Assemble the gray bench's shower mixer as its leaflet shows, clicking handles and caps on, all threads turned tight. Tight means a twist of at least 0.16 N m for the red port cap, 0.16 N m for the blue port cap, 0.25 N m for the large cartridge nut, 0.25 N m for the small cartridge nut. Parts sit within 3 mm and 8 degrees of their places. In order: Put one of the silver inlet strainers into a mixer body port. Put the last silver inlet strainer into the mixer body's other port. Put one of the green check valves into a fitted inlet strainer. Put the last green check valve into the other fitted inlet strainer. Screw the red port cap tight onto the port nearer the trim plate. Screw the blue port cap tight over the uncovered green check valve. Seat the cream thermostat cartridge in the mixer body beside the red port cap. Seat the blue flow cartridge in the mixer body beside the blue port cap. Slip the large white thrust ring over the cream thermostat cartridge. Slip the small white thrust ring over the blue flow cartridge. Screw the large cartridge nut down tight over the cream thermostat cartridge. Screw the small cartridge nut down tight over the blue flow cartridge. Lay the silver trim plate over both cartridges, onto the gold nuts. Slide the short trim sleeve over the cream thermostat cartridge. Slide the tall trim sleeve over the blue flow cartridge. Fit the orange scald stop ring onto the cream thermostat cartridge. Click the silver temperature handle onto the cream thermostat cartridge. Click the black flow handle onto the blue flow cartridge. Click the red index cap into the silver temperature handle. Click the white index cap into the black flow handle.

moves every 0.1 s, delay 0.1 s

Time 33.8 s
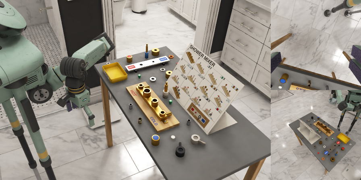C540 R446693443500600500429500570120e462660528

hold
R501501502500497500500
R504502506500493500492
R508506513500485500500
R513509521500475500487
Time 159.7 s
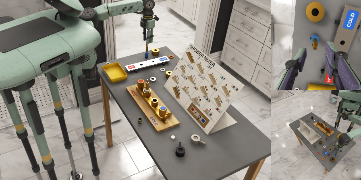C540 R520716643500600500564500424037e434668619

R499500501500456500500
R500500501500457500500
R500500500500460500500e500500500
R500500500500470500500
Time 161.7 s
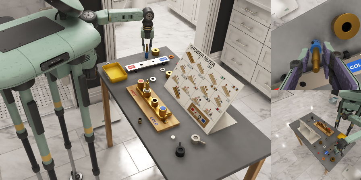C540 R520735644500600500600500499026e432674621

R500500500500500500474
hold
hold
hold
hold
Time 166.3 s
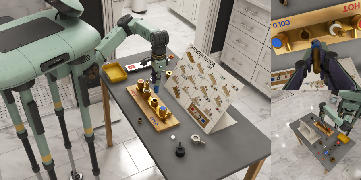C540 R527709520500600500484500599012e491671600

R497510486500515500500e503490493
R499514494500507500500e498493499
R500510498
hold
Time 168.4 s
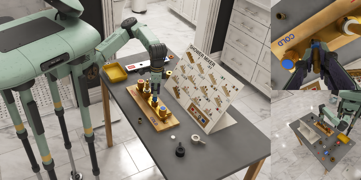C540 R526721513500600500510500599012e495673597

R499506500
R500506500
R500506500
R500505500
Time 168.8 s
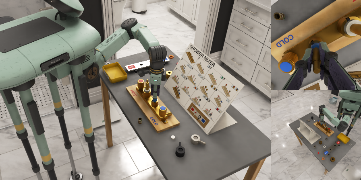C540 R526723513500600500510500599012e495674597

R500503500
hold
hold
R500500500500500500512
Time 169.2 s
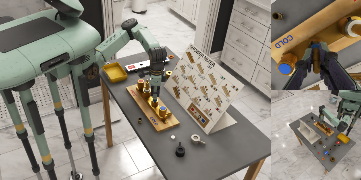C540 R526725513500600500510500599012e495675598

hold
hold
hold
hold
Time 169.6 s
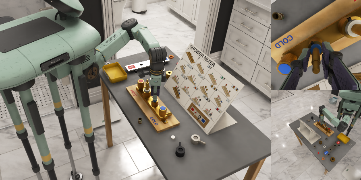C540 R526725513500600500510500599024e495675598

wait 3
R500492500
R500482500
R500465500
R500455501
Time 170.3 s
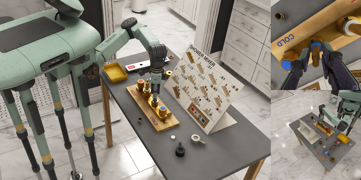C540 R526720513500600500510500600024e495673597

R502458508500496500500
R503473517500491501505
R506492531500483501500
R509506543500477500508
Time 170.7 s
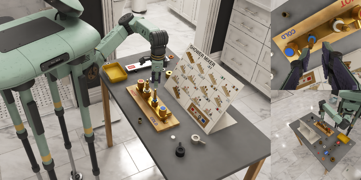C540 R526706518500600500502500600025e492667597

R511515553500472500500
R511518555500470500504
R512518558500468500500
R511518558500468500505e463505520
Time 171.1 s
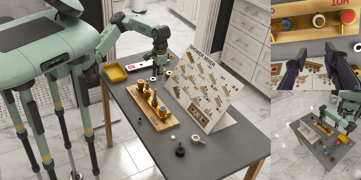C540 R531712542500600499457501590036e475671610

R512518559500468500500
R511518558501469500505
R512517559501469500500
R512517558501468499505
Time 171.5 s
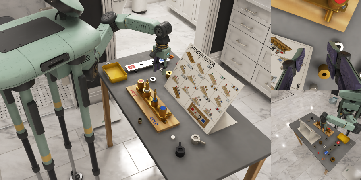C540 R536720566500600499422500563044e462673616

R512517558501468499500
R511518559501468500505
R512518558500468500500
R512518556500469499503
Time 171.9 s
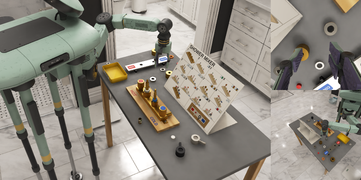C540 R541727590500600499403500523052e456676619

R510518549501474499500
R507518537501480500500
R505518522501488500500
R503517509501495500500
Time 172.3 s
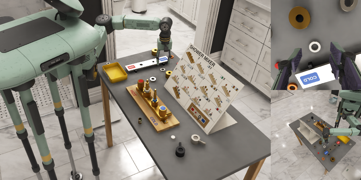C540 R544734606500600499400500492054e455680620

R501512502
R501504500500500499500
R500500500
hold
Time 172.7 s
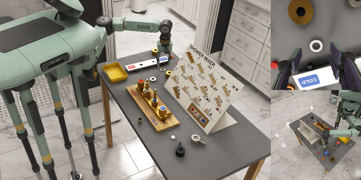C540 R544737607501600499400501491054e455681620

R500501499
R500504500
R500510500500500500493
R500518500
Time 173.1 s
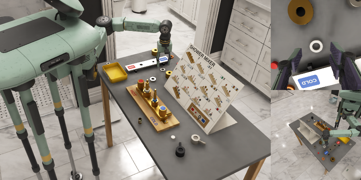C540 R544738607501600499400501491054e455681620

R500523500500500500488
R500521500
R499515500
hold
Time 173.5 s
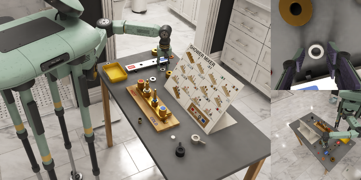C540 R544747607500600499400500491042e455686621

R500502500
hold
R500500500500500500484
hold
hold
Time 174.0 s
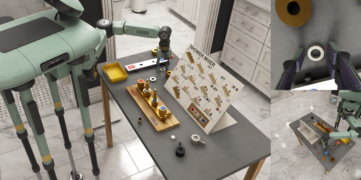C540 R544748607501600499400501491039e455686621

hold
hold
hold
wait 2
R500492500
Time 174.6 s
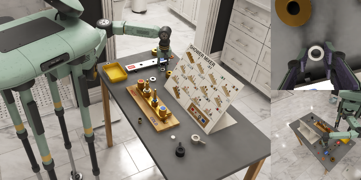C540 R544748607501600499400501491030e455686621

R499483498500501500500
R496472489501504500500
R492468477500508500500
R487466464500513500500
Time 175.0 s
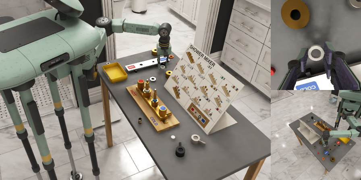C540 R543738602501600500400501497030e454681620

R483470456500516501500
R481473452500517501500
R481473451499518501500
R481473450499518501500
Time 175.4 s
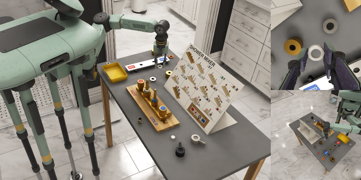C540 R535726583501600500402501520030e452674619

R481472450499518501500
R482473450500518501500
R481472449500519501500
R481473450499518501500
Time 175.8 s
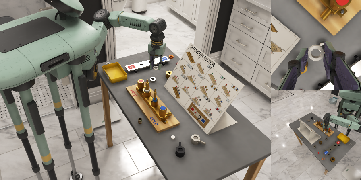C540 R528715563501600501410500544030e456668616

R481472449499518501500
R482473450499518500500
R483476452499517500500
R485486459499515501500
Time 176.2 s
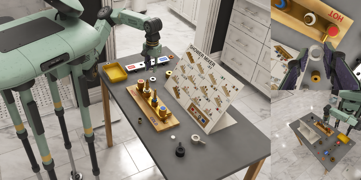C540 R520704543501600500424501565030e464662611

R488500467499512501500
R492515478499508501500
R496523488500504500500
R499524496500502500500
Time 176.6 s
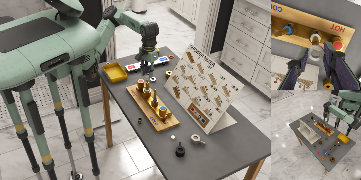C540 R516706534500600500432500574030e469661609

R500519499
R500511500499500500500
hold
hold
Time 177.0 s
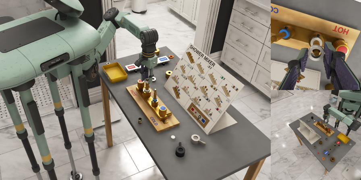C540 R516713533500600500433500574030e470665610

hold
R500501500
R500503500
R500505501
R500506501
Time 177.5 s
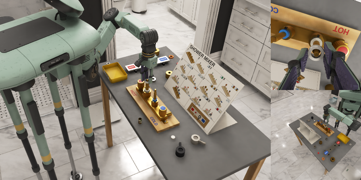C540 R516714533500600500433500574030e470665610

R500506500
R500506500
R500506500
R500506500
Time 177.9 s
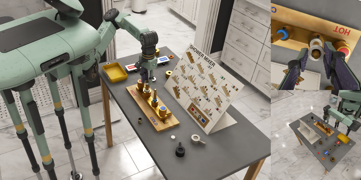C540 R516717533500600500433500574030e470666611

R500506500
R500506500
R500506500
R500506500
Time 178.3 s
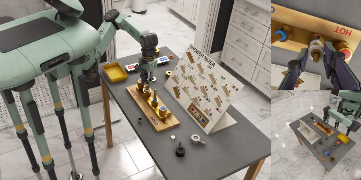C540 R516719533500600500433500574030e471667611

R500506500
R500506500
R500506500
R500506500
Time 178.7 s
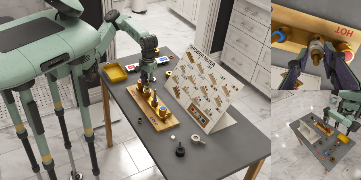C540 R516721533500600500433500574030e471668611

R500506500
R500506500
R500506500
R500506500e499498500
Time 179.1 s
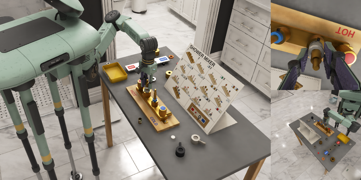C540 R516724533500600500433500574030e471669611

R500506500e499498500
R500506500
R500506500
hold
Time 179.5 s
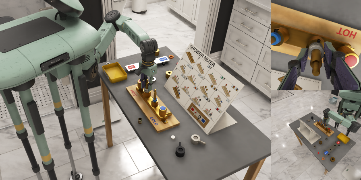C540 R516727533500600500433500574030e471669612

hold
R500500500
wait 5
R500500500500500500511
hold
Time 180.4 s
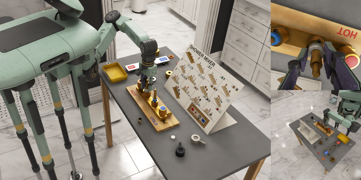C540 R516727533500600500433500574032e471669612

hold
hold
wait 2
R500492500
R500481500
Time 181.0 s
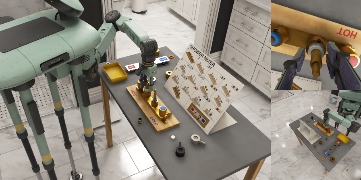C540 R516727533500600500433500574041e471669612

R500464500
R498453502500499500500
R494454508500496500500
R489465516500493500500
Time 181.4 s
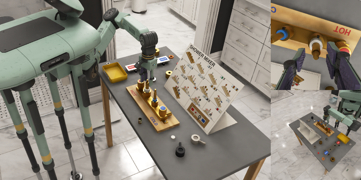C540 R516711534501600500433501574041e468663610

R481483529500487501500
R474500539500482501500
R469511546500479501500
R467515549501478500503
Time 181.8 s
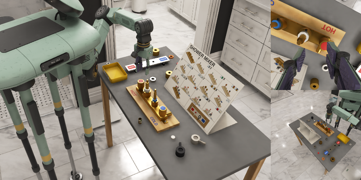C540 R507706546500600499419501559041e449666617

R467517549501477500503e431519510
R467517548501477501500e429515503
R466517550500477501500e422507492
R467516549500478501500e426507486
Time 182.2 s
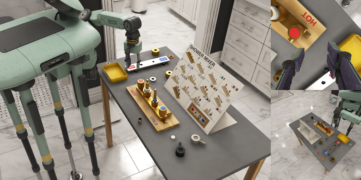C540 R494713566500600500405500530044e419672619

R467517549501477501500e430507481
R466517550501477501500e434502474
R467516549501478500500e442503472
R466516550501477500500
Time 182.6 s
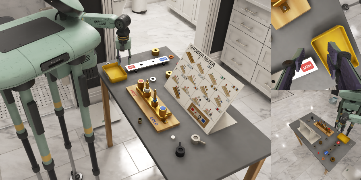C540 R482719584500600499400500503044e398674612

R467516549501477500500
R467517550501477501500
R467517550501477501500
R468516548501478500503
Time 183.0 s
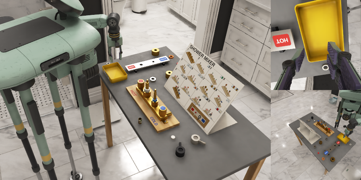C540 R467726606500600499406500467044e377682600

R472517543501480500500
R477518535501484500500
R487519522501490501500
R495517510
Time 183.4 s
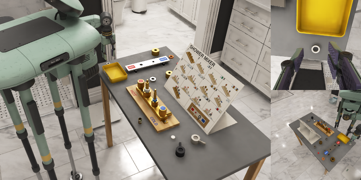C540 R456734623500600500417500444047e370687595

R500511503
R500504500500500500500
hold
hold
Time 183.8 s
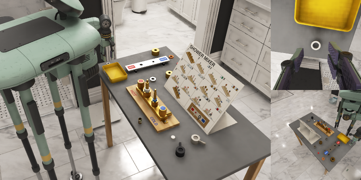C540 R455737624500600500418500443047e370688595

R501505500501500500497
R501510500
R500518500500500500493
R500523500500500500490
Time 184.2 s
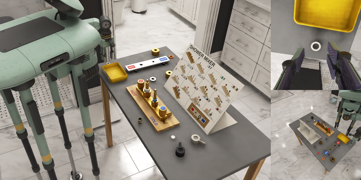C540 R455739624500600500418500442044e370689595

R500521500
R500514500500500500500
R500507500
hold
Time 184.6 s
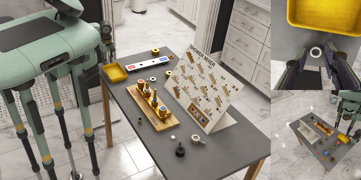C540 R455748624500600500418500442034e370693595

hold
R500500500500500500484
hold
hold
